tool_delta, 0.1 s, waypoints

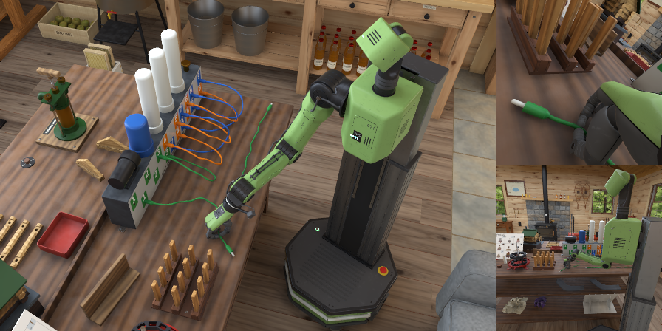R -105 1548 971, 2 100 -4, -93 0 -38, 0, tips 18 36 107, 19 53 108, 6 45 63, -10 43 56. Base. Camera 2345, 0 76 65, 100 0 0

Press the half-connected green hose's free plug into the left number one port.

R499501499499500499500t500506497i501494497m500500501r500499501 B500500500
